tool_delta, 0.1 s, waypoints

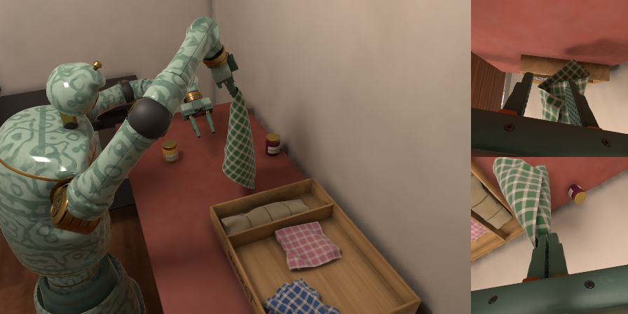R -8 529 1027, 37 90 23, -16 -18 97, 2. L -114 768 1178, 34 57 -75, 93 -10 35, 44. Base. Camera 906, 0 60 80, 100 1 0

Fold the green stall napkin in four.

R500502501486511499499 L500499500500501501500 B500500500
